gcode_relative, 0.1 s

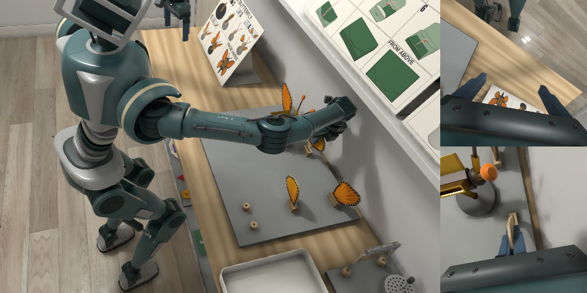R 578 -416 106, 10 27 -96, 94 -34 1, 3. L 380 182 280, 0 0 -100, 0 100 0, 110. Base. Camera -310 -868 1003, 47 50 -73, 79 -61 10

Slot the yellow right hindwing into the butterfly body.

T1 G91 G1 X-1.7 Y0.8 Z1.6 A0.5 B0.3 C-1.5 S0.4
